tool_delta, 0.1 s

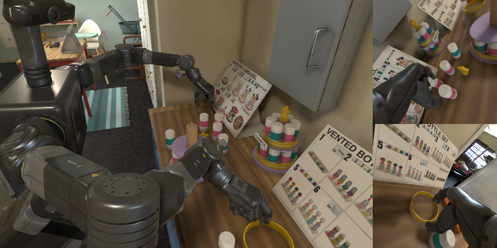R 161 559 416, 16 98 -7, 89 -17 -43, 58, tips 15 11 124, 24 82 125, 6 86 125, -10 41 66, -22 39 59. L 76 526 998, 0 100 0, -86 0 51, 36, tips 15 -12 125, 15 -81 125, 7 -44 75, -10 -40 66, -22 -39 59. Base. Camera 675, -1 53 85, 100 2 0

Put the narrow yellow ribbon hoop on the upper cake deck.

R500498508500500500480t500511500i500488500m500488500r500500500l500500500 L500500500500500500499t500500500i500499500m500500500r500500500l500500500 B500500500
